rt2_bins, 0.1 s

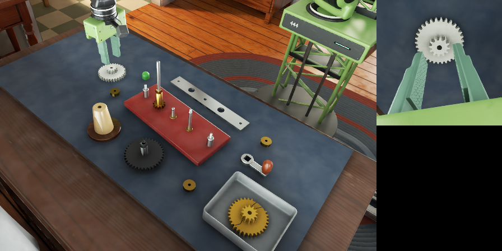R 902 -271 69, 0 0 -100, 97 23 0, 37. Camera 1302 413 606, -51 -46 -73, -71 71 5

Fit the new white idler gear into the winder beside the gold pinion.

0 128 126 125 128 128 128 164
